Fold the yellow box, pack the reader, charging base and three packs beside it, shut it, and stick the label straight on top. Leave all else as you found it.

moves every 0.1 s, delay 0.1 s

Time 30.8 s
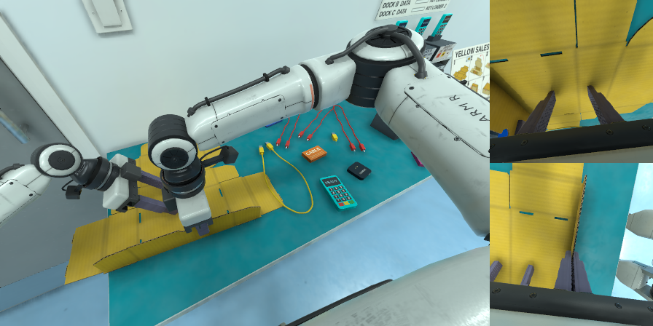C546 R474612304501600501537500407002e543527323 L449619331554581522462500592068e385568246 E480546

hold
R491501498500497501533
hold
hold
hold
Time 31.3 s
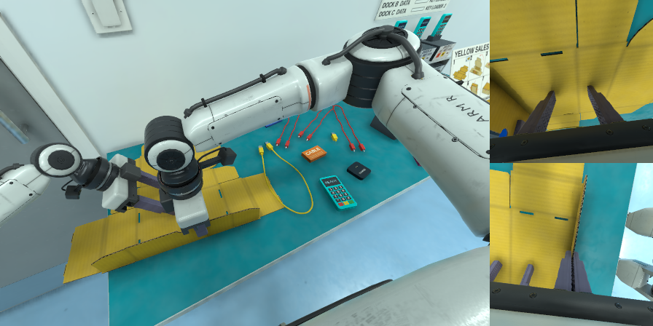C546 R473612304501600500536500407004e543527323 L450619331554581522462500593068e385568246 E480546

hold
hold
R501500502
hold
R500498502
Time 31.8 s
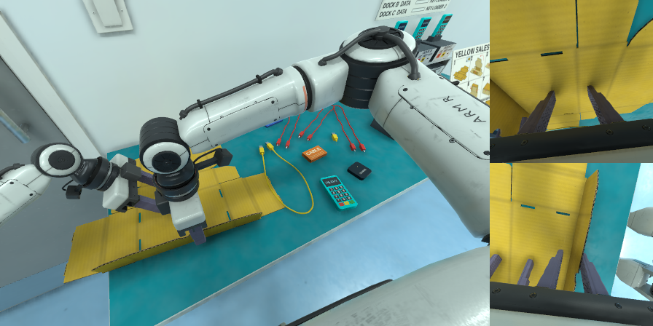C546 R472612303500600501539501408036e542527323 L450619331554581522462500593068e386568246 E480546

R500487502
R500475502
R500470501e504483498
R500472501e502483497
R500483501e502489498
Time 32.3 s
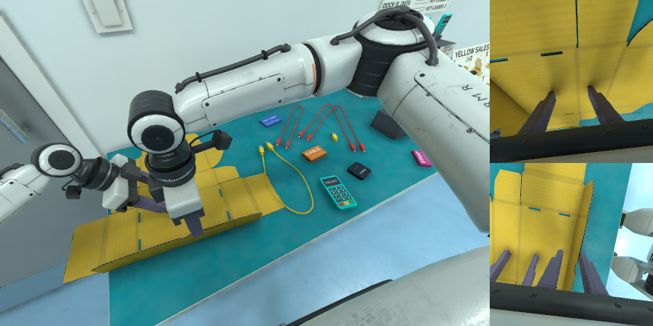C546 R472599304500600501539501408035e544520322 L450619331554581522462500593068e386568246 E480546

R500496502499500500500
hold
hold
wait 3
R499502502
hold
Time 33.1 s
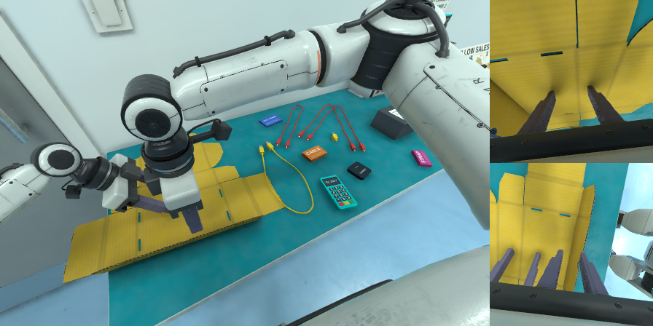C546 R472598304500600500539500408035e544519322 L450618331554581522462500593068e386568246 E480546

hold
hold
R513500513499500502535
R527499525498501503500
R533499530498502504500
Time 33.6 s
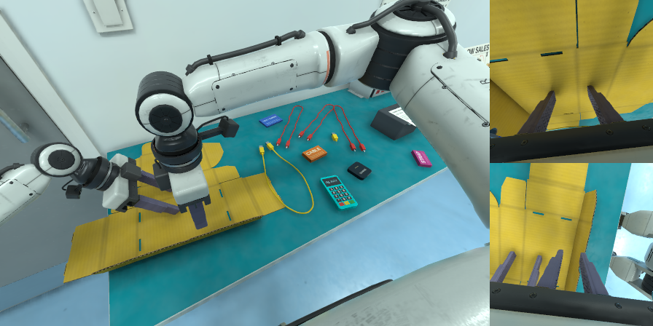C546 R478598309497600499538500408035e553521323 L450618331554581522462500593068e386568246 E480546

R531499529498502504500e546503500
R530500528498501504500e543503497
R531502528499501504500e541506495
R531506527498501504500e540508493
R529510526498502504500
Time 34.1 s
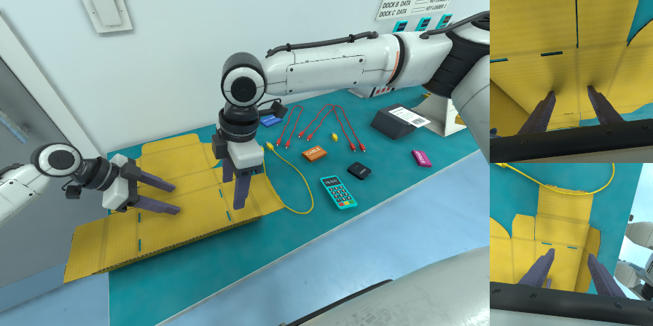C546 R495598324488599496536500407070e577524321 L450619331554581522462500593068e386568246 E480546

R527517524498501503500
R524524521499500503500
R521526518499500504500
R518525515499500504500
R513523512499500502500
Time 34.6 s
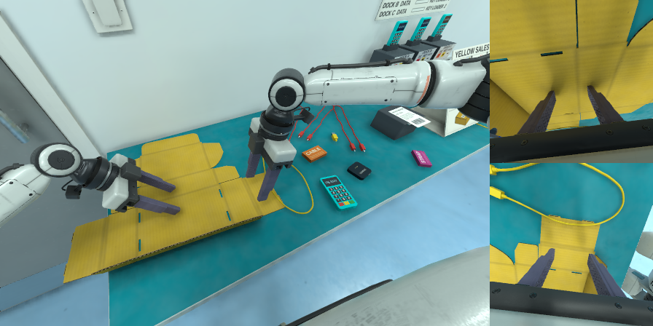C546 R508610334481598493535500406070e592532317 L450619331554581522462500593068e386568246 E480546

R509522508
R505520505
R504518503
R508511505
R513504507
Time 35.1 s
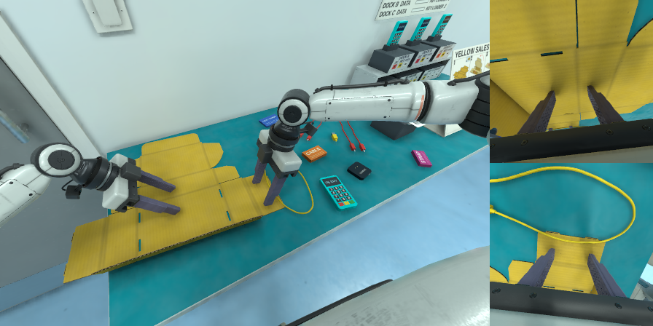C546 R512619337481598493536500407070e594537316 L450619331554581522462500593068e386568246 E480546

R516501507e512497494
R515501506e510496495
R513502506
R512503506
R512503506
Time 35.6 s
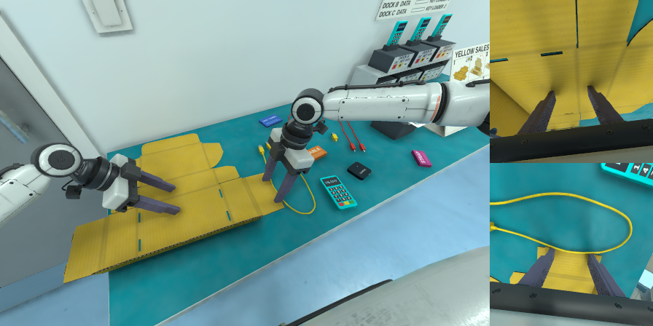C546 R520620340481598493535500406070e599536313 L450619331554581522462500593068e386568246 E480546

R512502505
R513502506
R512502506
R508502504
R503500502
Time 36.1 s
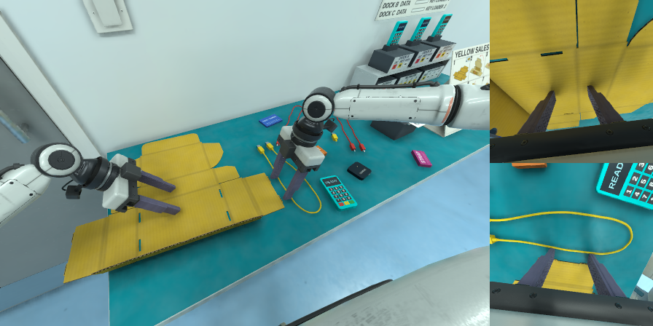C546 R526620342480598493536501407070e602536310 L450619331554581522462500593068e386568246 E480546

R497488500
R492473497500501500490
R491467489501500497460
R492469481501500494460
R491473476502500494460e494483503
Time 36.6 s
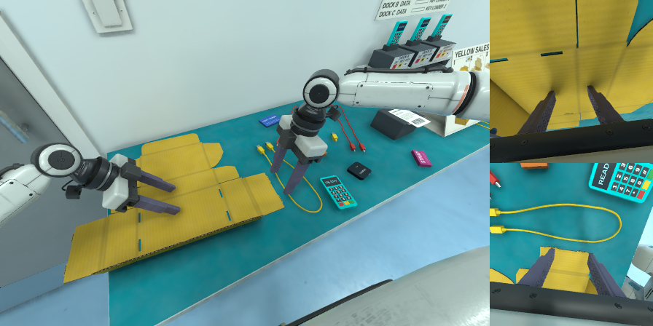C546 R523606337485599495535500406066e602532311 L450619331554581522462500593068e386568246 E480546

R490477474502500494460
R487484472501500495460
R484490470500500496470
R482495468500500496500
R481499467500500497500
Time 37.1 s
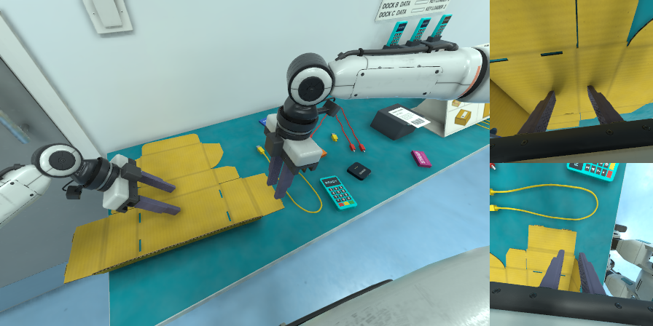C546 R516598320494600498535501406030e594525315 L450619331554581522462500593068e386568246 E480546

R480502466500499497500e473491511
R479503466500499497500
R479503466500500497500
R481502468500500498500
R489502481500500499500
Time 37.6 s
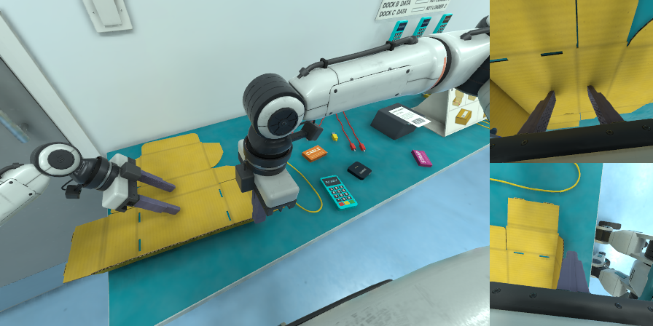C546 R505598301500600500535500406000e577521321 L450618331554581522462500593068e386568246 E480546

R496501495
hold
R500501501
R500504502
R500518506
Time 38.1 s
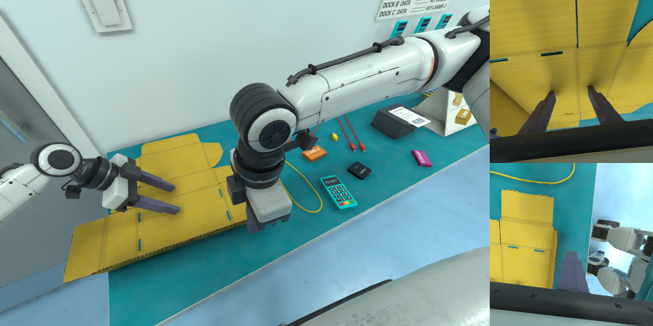C546 R504599300500600500535500406000e575521321 L450618331554581522462500593068e386568246 E480546

R500532510
R501539512e499517503
R500536513
R497517522
R494498531
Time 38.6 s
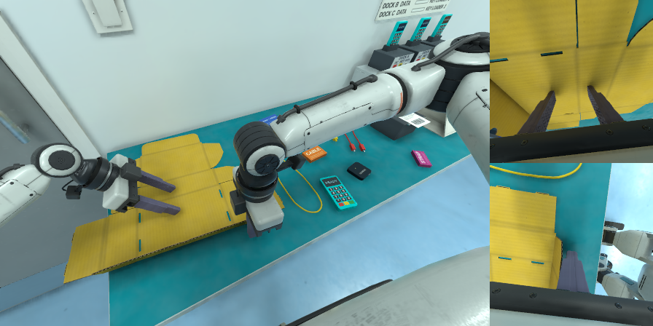C546 R503615307500600500535500406000e575529323 L450619331554581522462500593068e386568246 E480546

R492494532
R490498529
R485500525
R479500520
R475500513
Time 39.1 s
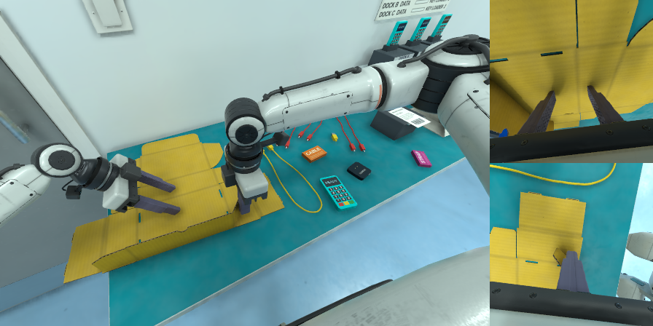C546 R496613321500600499535500406000e570530324 L450619331554581522462500592068e386568246 E480546

R474501506
R474501498e475499502
R476501492e476498501
R480501488e480498500
R485501485
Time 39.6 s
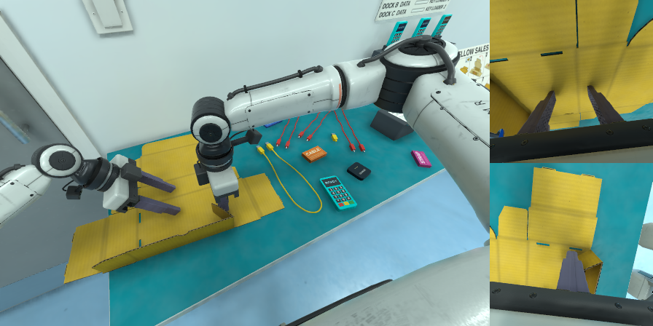C546 R483613319500600500535500406000e556530325 L450619331554581522462500592068e386568246 E480546

R491501484
R495501486
R497501492
R499501500
R503502510
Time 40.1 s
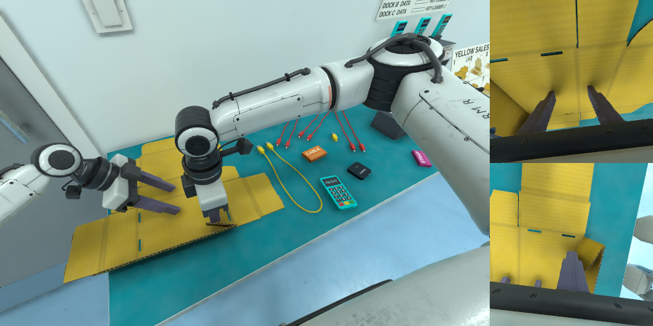C546 R481613313500600500535500406000e553529324 L450619331554581522462500592068e386568246 E480546

R508501519
R514491522
R518478518
R519465512
R519461511500500499500e521477495
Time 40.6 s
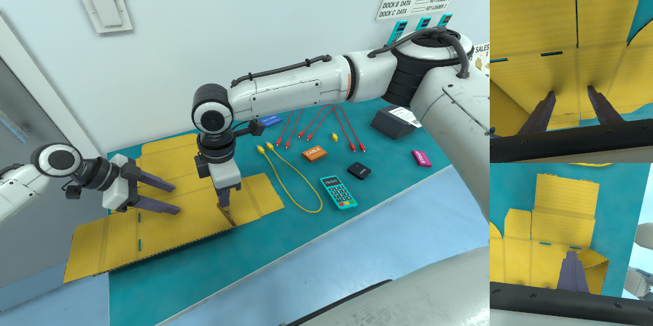C546 R488604322499600500535500406000e563526324 L450619331554581522462500592068e386568246 E480546

R514478523
R509501537
R507511543
R506512544
R505511544
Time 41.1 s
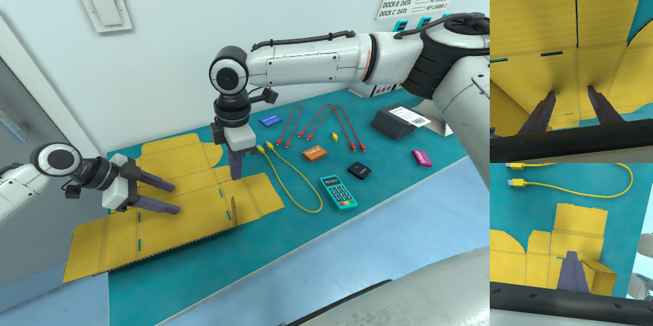C546 R494601340500600499535499406000e567525323 L450618331554581522462500592068e386568246 E480546

R505511544
R506511544e493506501
R506511541e491506501
R503507525e493504501
R500503509
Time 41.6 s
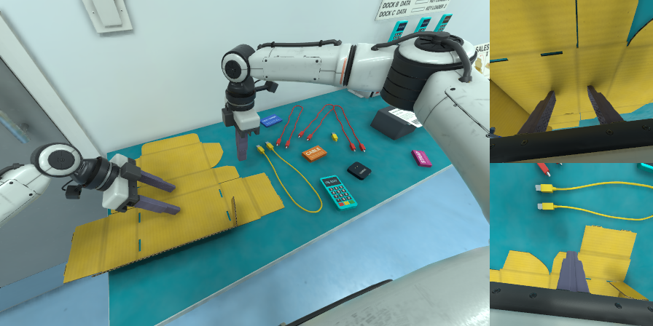C546 R497606360500600499535499406000e562530324 L450619331554581522462500592068e386568246 E480546

hold
hold
hold
R500513502
R500525502
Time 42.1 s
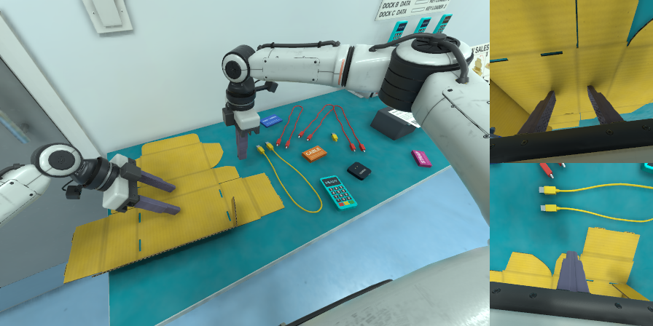C546 R497608361500600500535500406000e562531325 L450619331554581522462500592068e386568246 E480546

R500529501
R499527501500500499500
R499523501
R499518501
R500510501
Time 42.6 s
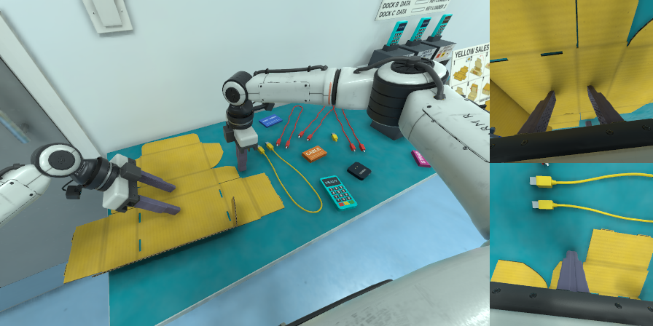C546 R497621360501600500535500406000e560537325 L450619331554581522462500592068e386568246 E480546

R499504500
R496502500
R493502498e495497500
R491502497
R492502499
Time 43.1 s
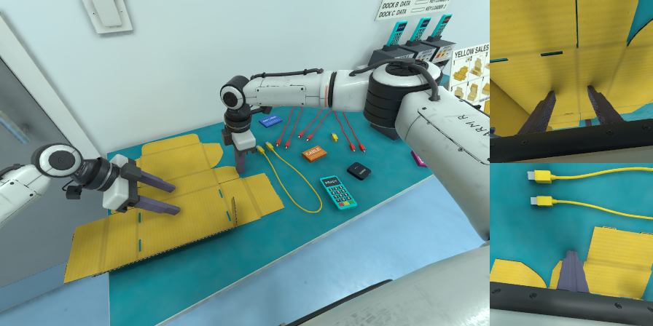C546 R496621360502600501535500406000e558537325 L450619331554581522462500592068e386568246 E480546

R492503498
R492502498
R492499498
R492496498
R491492498
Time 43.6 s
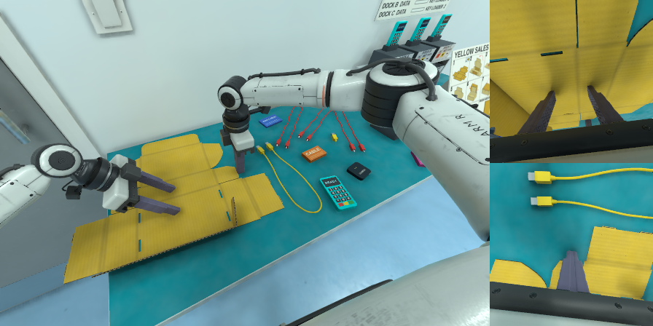C546 R495621360503600501534500406000e557537325 L450619331554581522462500592068e386568246 E480546

R490489498
R489487497
R488487497
R494487499
R492487498
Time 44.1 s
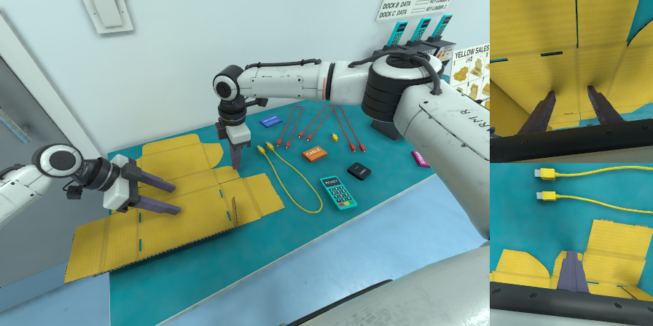C546 R492614359501600500535500406000e557534325 L450619331554581522462500593068e386568246 E480546

R490487497
R488488497
R486490496
R483493495500500500500e488493498
R480497495
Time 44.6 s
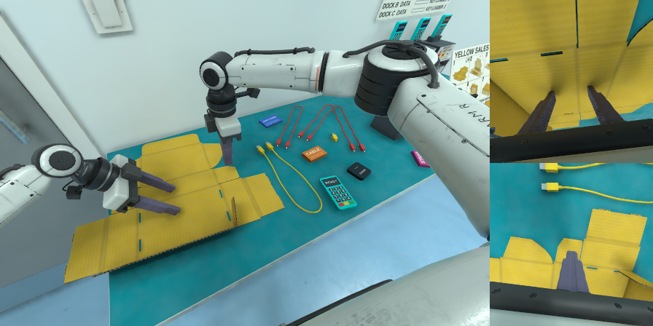C546 R485607356501600500535500406000e551530324 L450619331554581522462500592068e386568246 E480546

R478501494499500501500
R477506493497500506500
R477510493496500510500
R480514494497500508500
R483517494
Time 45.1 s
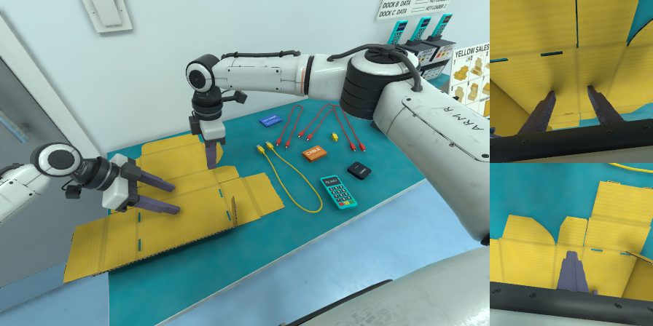C546 R473610352491600496535500406000e547534324 L450618331554581522462500592068e386568246 E480546

R486519496
R490518498
R494516499
R497513500e497502499
R499508500
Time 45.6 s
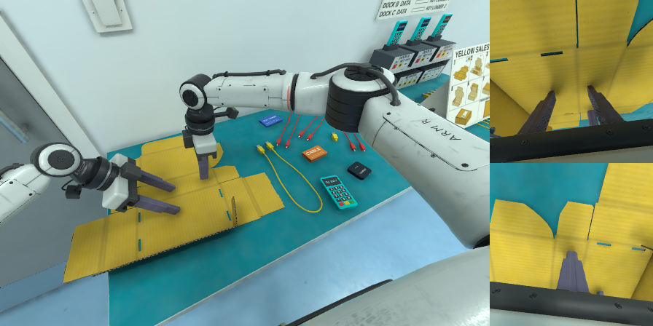C546 R468618350490599496535500406000e542538323 L450619331554581522462500592068e386568246 E480546

hold
hold
R510494506502500496500
R522489510503500493500
R534492514502500494500
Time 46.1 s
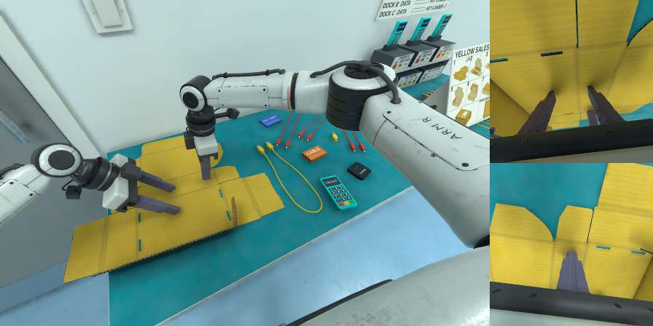C546 R473616352495600499535501406000e544536324 L450619331554581522462500592068e386568246 E480546

R542499516501500496500
R541502517500500497500
R536504515500500498500e524496501
R527507511
R521510509500500499500
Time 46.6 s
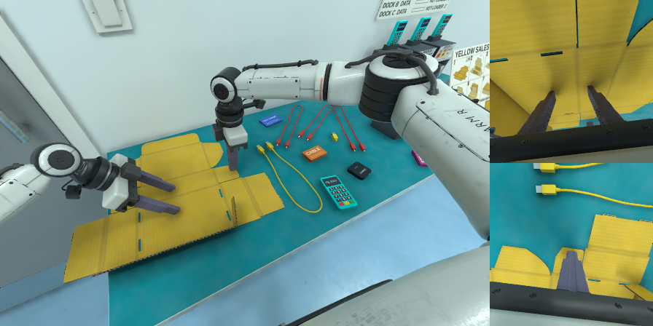C546 R493616359500600501535501406000e558534325 L450618331554581522462500592068e386568246 E480546

R513514506
R507514504
R503509502
hold
hold
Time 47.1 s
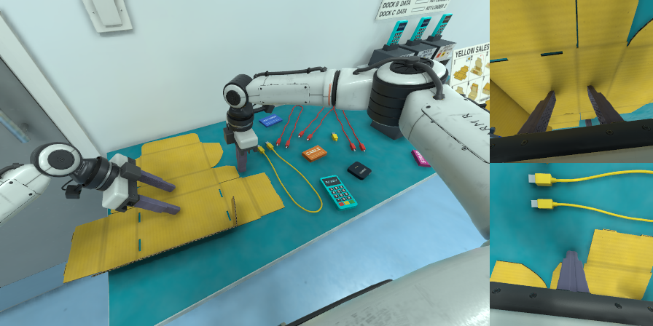C546 R497621361500600501535500406000e560536325 L450618331554581522462500592068e386568246 E480546

R497503500
R494503499
R491503497
R491503497
R493503498
hold
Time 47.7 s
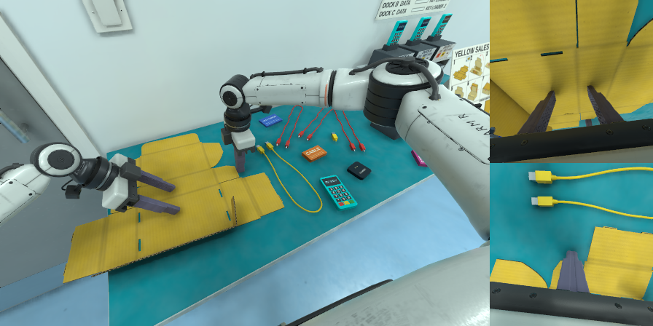C546 R495621360502600501535500406000e558537325 L450618331554581522462500592068e386568246 E480546

hold
R492502497
R492500497
R491497497
R491494497
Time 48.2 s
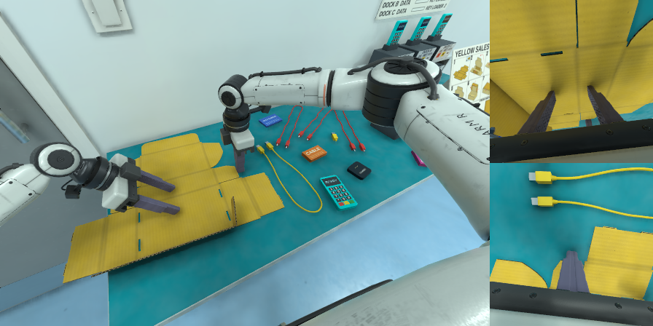C546 R495620360503600501534500406000e558536325 L450618331554581522462500592068e386568246 E480546

R491492497
R490491497
R489489496
R488488496
R496493500
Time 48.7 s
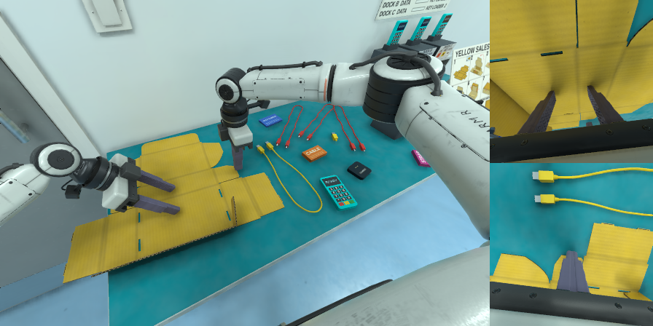C546 R493615359501600501535500406000e557534325 L450618331554581522462500592068e386568246 E480546

hold
hold
R501502502500512500500
R503503502500525500500e501496500
R503504502500529500500
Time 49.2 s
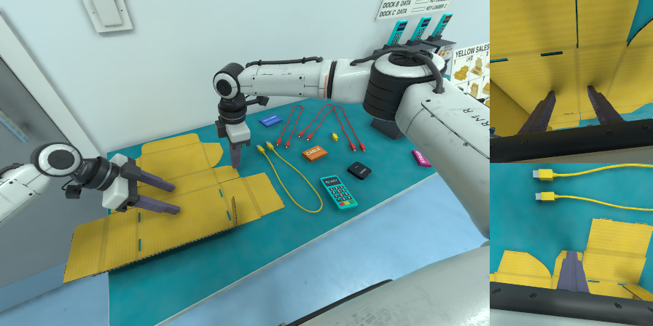C546 R493614359501600501523500403000e558533325 L450618331554581522462500592068e386568246 E480546

R503503503500529500500
R503504502500529500500
R503504502500529500500
R503504502500529500500
R503503503500529500500e501498500 Le502504501
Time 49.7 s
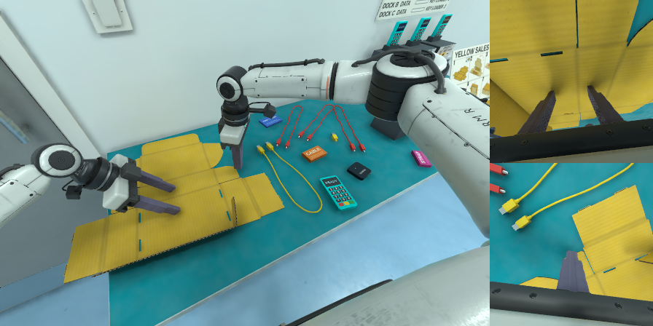C546 R494616359501600501467501406000e559534325 L450619331554581522462500592068e386568246 E480546

R503503502500529500500
R502503502500529500500
R502503502500529501500
R503504503500528500500e503498499
R503504502500528500500e501498500
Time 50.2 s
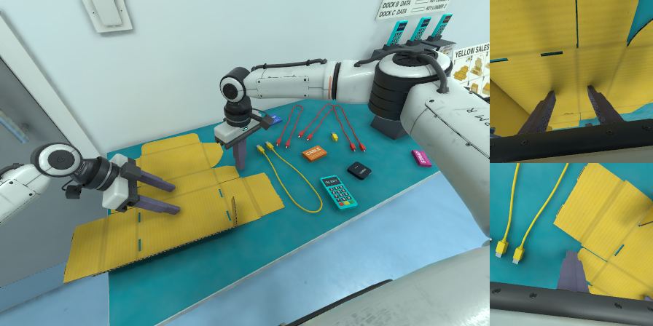C546 R496617360501600501422501438000e560533325 L450618331554581522462500592068e386568246 E480546

R502504502500527500500e501500500
R501510501500517500500e500503500
R499514501
R499510501
R499505500
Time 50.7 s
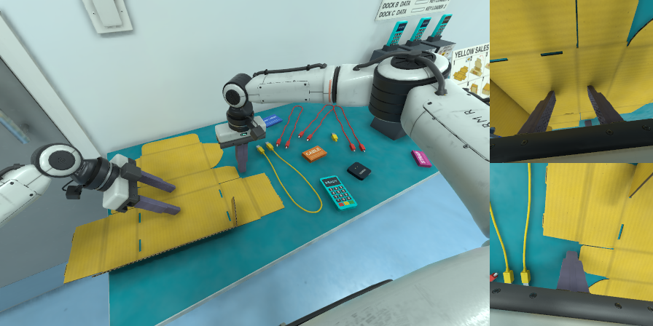C546 R497621360501600501406501465000e559535325 L450619331554581522462500592068e386568246 E480546

R497503499
R494503498
R491503497
R490503497
hold
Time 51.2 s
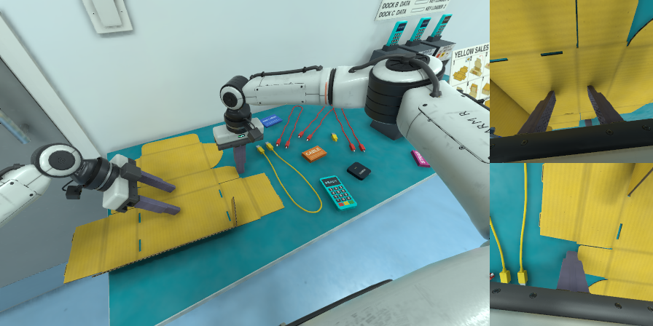C546 R495621360502600501406502465000e557535325 L450619331554581522462500592068e386568246 E480546

hold
R493499498
R493496498
R493492498
R492489498
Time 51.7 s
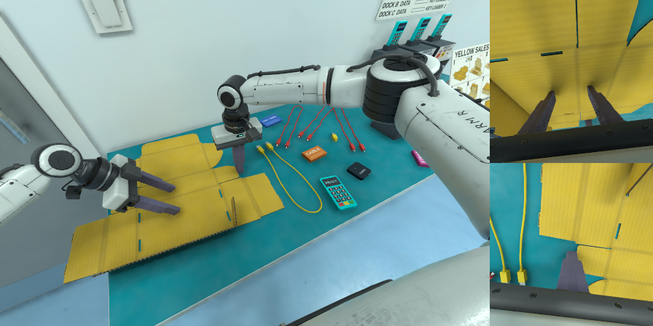C546 R495620360503600501406503466000e557534325 L450619331554581522462500592068e386568246 E480546

R491488497
R489487497
R487486496
R486487496
R489494497
